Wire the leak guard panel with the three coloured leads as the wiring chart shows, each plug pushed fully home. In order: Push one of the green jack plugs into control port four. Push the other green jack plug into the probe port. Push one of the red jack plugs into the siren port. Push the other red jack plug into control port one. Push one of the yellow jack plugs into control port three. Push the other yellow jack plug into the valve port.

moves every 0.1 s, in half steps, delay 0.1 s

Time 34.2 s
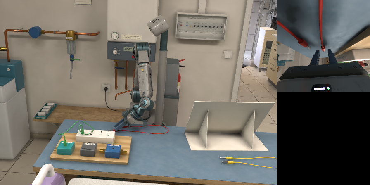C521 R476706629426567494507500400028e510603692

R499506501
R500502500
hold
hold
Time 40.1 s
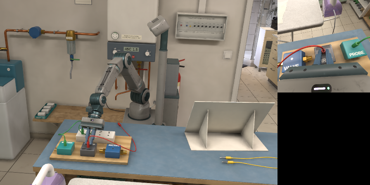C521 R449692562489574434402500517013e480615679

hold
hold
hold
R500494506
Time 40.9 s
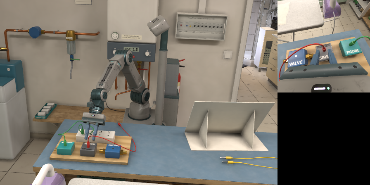C521 R450683568488574434402500517028e483610686

R518410553511496503500
R525410552521492504500
R534418549533488506500
R539446546544486509500
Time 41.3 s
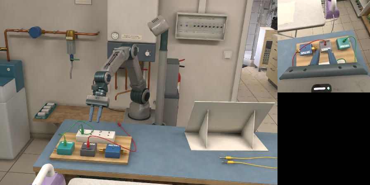C521 R456664579489583445401495511028e490604694

R542484540550486511500
R544518541551484510500
R545542548553484509500
R545554560553484509500
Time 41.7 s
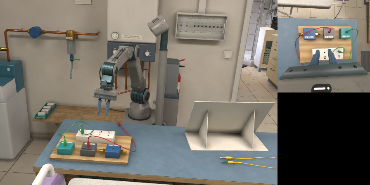C521 R465666589487596477401486496028e493606689

R546556574553484509500
R545554587554484507500
R544548596554484507500e525502491
R545542604554484504500
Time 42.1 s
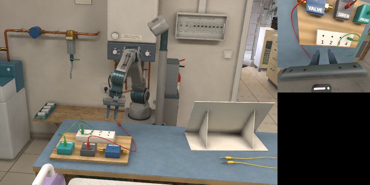C521 R474677607481597513404484478028e497607686

R544532608554484504500
R538526608554484504500
R535522602554482504500
R528520587548484502500
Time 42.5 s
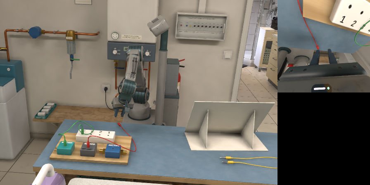C521 R482683630474585546408493461028e501606687

R517522566538488500500
R508524544524492501500
R502522524
R499516510503500500500
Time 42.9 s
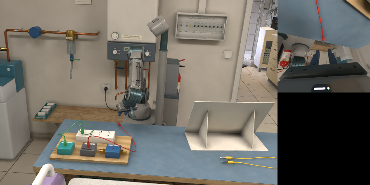C521 R485688641470575559411500455028e502606686

hold
R499502501
hold
hold
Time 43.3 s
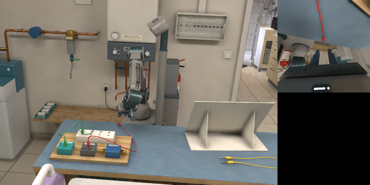C521 R484689641470574560411500455028e502606685

hold
R495518511
R488540524
R482560530
R484572529
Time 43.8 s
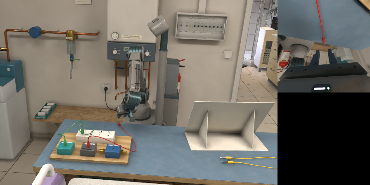C521 R482695645470574560411500455028e500607685

R491560519
R495540509
R499524504
R499514501
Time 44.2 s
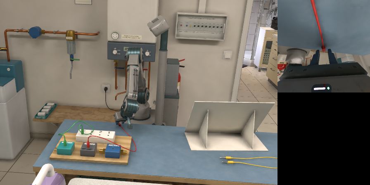C521 R480706648470574560411500455028e499608682

R500506500
hold
hold
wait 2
R500500500501498501472
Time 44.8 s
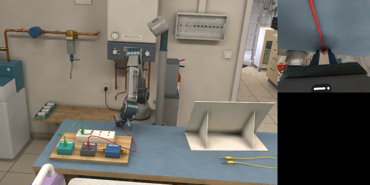C521 R480707648470574560411500455028e499609682

hold
R500500500500500500500
hold
R501490501
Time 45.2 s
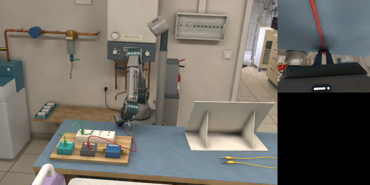C521 R480707648469574560411500455012e499609682

R501474501
R502452504
R503430508499502501500
R507416507488512510500
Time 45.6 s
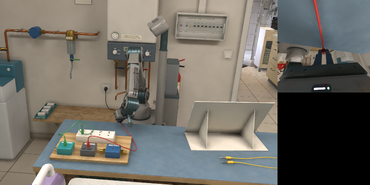C521 R481698649470574560411499455012e500605688

R513410501472524521500
R515420478461532529500
R513442446454532534500
R506462415451530531500
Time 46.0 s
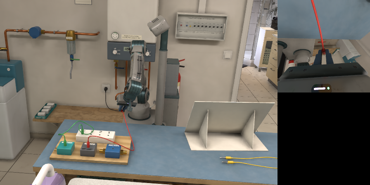C521 R484681644465582545406472479012e505600699

R500472395448524525500
R496476386447520521500
R491478381447516518500e511508477
R487478383445514514500
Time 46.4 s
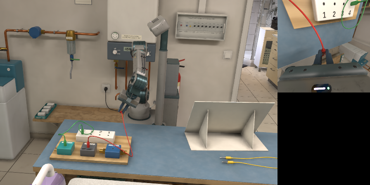C521 R483675620456588518411454509012e507602695

R483478387441512510500
R478480399439510506500
R476484411441508502500
R474490429441508499500
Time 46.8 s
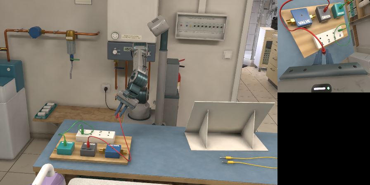C521 R479671597453587483415461537012e507602694

R470496447440508496500
R469504468439510492500
R467518491439512489500
R473532508449510490500
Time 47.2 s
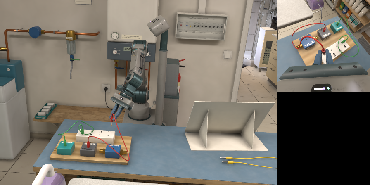C521 R473672589454574451418487556012e507599701

R481544517467506494500
R488544516484502496500
R493532510
R500518506
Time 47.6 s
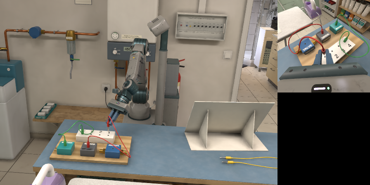C521 R470680592456567440419499559012e507599704

R500508503
hold
hold
hold
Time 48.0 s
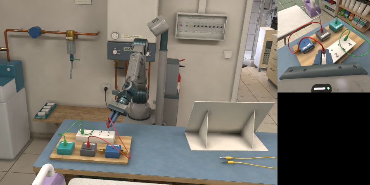C521 R470681592456567441419499559012e507599703

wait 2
R500510500
R500520500
R501520499
R503516500
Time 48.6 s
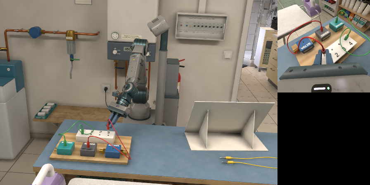C521 R470684592456567441420499559012e508599702

R501514501
R499514501
R499510501
hold
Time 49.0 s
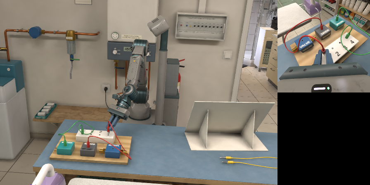C521 R470687592456567441419499559012e508600700

hold
R500498500
R500500500
R500510500
R500522500
R500528500
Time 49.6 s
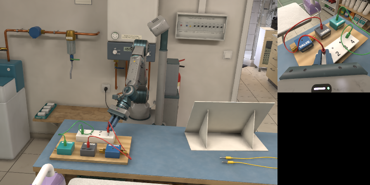C521 R470688592455567441420499559012e508600699

R500534500
R501534501501500499500
R500536500
hold
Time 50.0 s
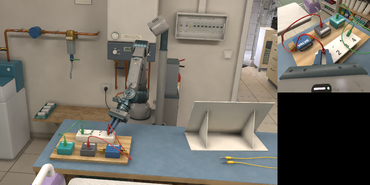C521 R470692592455566440420500560012e508601697

hold
R500508500
R500498500
R500496500
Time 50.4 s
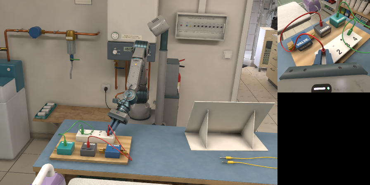C521 R470693592455566440420500560012e508601697

hold
hold
R501496499500500500516
hold
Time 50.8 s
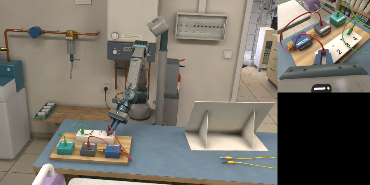C521 R470692592456567441420499559012e508601697

hold
hold
R500498503
R506488511
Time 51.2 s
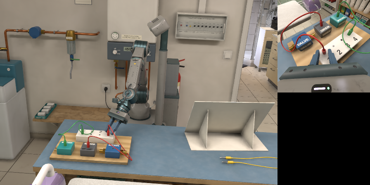C521 R470692592456567441420500559028e508601698

R515472519
R530450529
R543430536
R555416535504492498500
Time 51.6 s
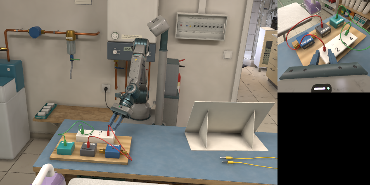C521 R476681598456567441420500559028e509597709

R566410529507484496500
R578412516510474493500
R588420501512464490500
R599438480517454485500
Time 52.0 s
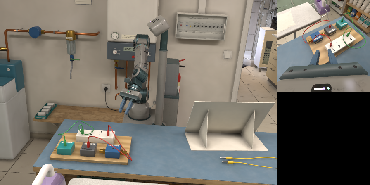C521 R493663602470573438410500543028e510595723

R608456465516448480500
R612482449512446478500
R610506442509444479500
R607528439506444476500
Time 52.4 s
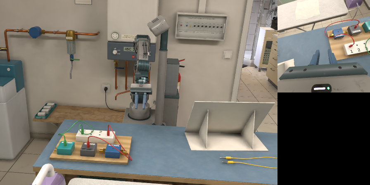C521 R516658593506581442401511506028e510596714

R603542441502444474500e499518414
R603552444497446477500
R605558448492446479500
R601562455488446478500
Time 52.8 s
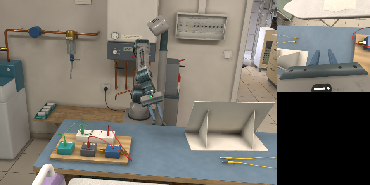C521 R539668582541577451410527466028e509601696

R599562459484446479500
R602560465481446482500
R605560470478446485500
R607556475474444487500
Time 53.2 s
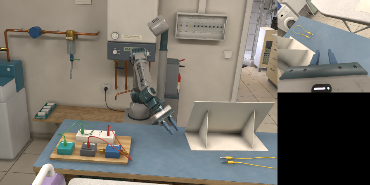C521 R562681574568564465435530430028e504612676

R610552477471442489500e498578407
R613546480470440494500e517584409
R617538484469440495500e533592413
R616530486469440498500e553598421
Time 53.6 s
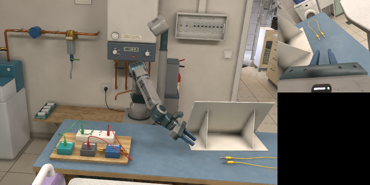C521 R587690570583554486475514404028e507630656

R611524487470442502500
R597520490482464502500
R576518492
R547514495499500499500
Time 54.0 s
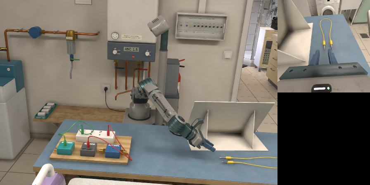C521 R608695568584554503503501400028e521647646

R523514497
R507508498
hold
hold
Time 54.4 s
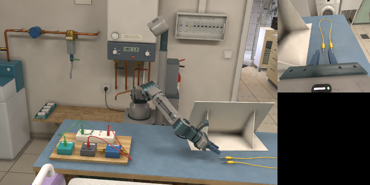C521 R611697568584554502502500400028e523649645

hold
hold
R521506501499500507500
R542514502499500513500
R554526504499500516500
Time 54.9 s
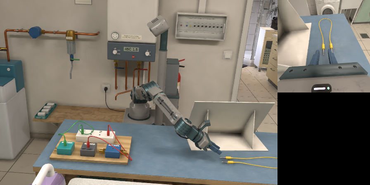C521 R615698568581558502502500400028e528651645

R548534504499502516500
R535534503500502511500
R521530501
R507522498499500501500
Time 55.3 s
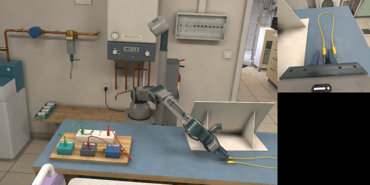C521 R623705569577564502502500400028e536656645

R503514500
hold
hold
hold
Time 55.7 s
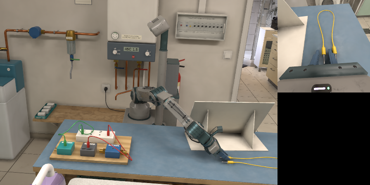C521 R624707569576565501502500400028e537657645

hold
hold
R500500500500500500472
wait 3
R493494502
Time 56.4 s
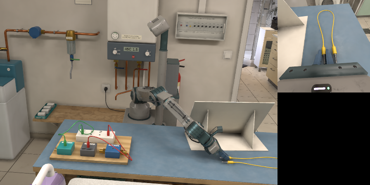C521 R624707569576565501502500400013e537657645

R480484501
R458476501
R434474503
R415472505
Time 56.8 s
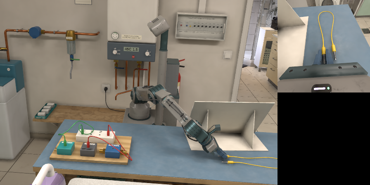C521 R617704569576565501502499400013e530650646

R404474508e438448516
R400480513e438448519
R399484517e435452521
R399486520500502500500e436452527
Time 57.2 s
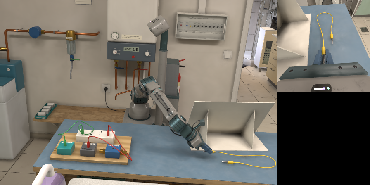C521 R596699570577564501502499400013e516639650

R400488524500506500500
R402488528501510501500
R402490531503514500500
R403492535501518499500
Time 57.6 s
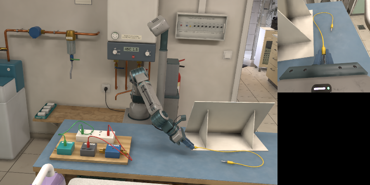C521 R574696576576564496495499400013e502628658

R406494538500524500500
R408496542500526500500e465444569
R409498546500528500500
R411500548501532501500
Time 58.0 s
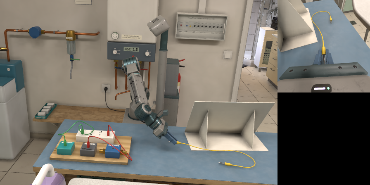C521 R554695584575564482477500403013e493616673

R412504552501534501500
R417508556500532500500
R420514562500532500500
R432522557501524499500
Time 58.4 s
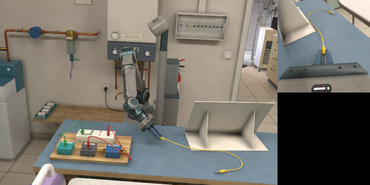C521 R534697595568564464453500412013e489606690

R449530548500514500500
R466536533
R484532520
R495528511
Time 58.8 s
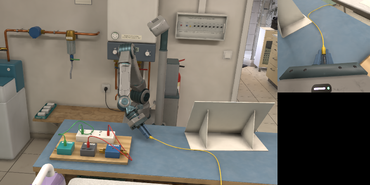C521 R524703605564564457445500417013e486606694

R499520504
R499510501
R500504500
hold
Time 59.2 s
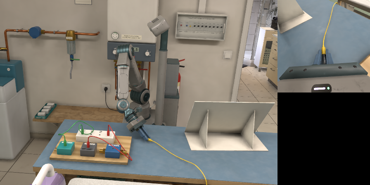C521 R524707605564564458445500416013e484607692

hold
hold
hold
hold
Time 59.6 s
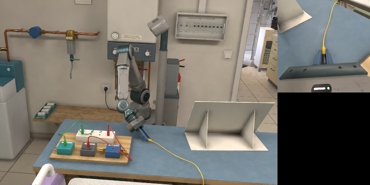C521 R524707605564564458445500416013e484607692

hold
hold
hold
hold
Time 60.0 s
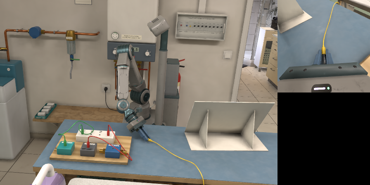C521 R524707605564564458445500416013e484607692

hold
hold
hold
Re487502502
Re473506505
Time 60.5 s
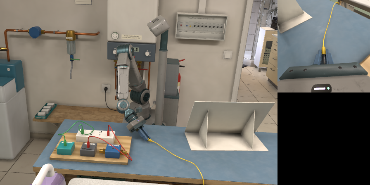C521 R524707605564564458445500416013e483607692

Re468508505
Re468510505
R500488500
R501468499
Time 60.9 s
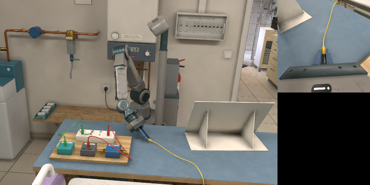C521 R524707605564564458445500416013e478608694

R504442496
R507420490
R509406484
R514396480
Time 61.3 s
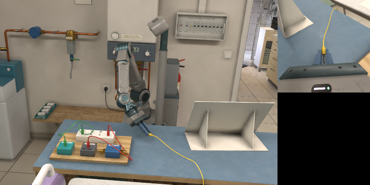C521 R525693604564564458445500416013e487602701

R516392477498502496500
R518392475496502493500
R518392473493504490500
R521390473491504489500
